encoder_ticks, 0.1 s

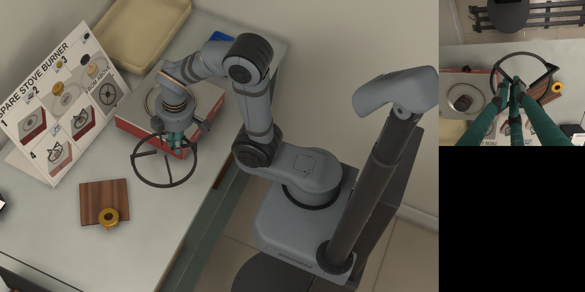R joints -4 4 3 137 -13 47 -51, 444 12 192, 0 -1 -100, -63 78 0, 12. Torso joints 799. Base. Camera 3 835 1608, 20 -52 -83, -91 -41 4
1998,2093,2081,3601,1901,2587,1473,12,799,0,0,2048

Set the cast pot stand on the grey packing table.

1958,2096,2135,3672,1953,2442,1538,0,799,0,0,2048
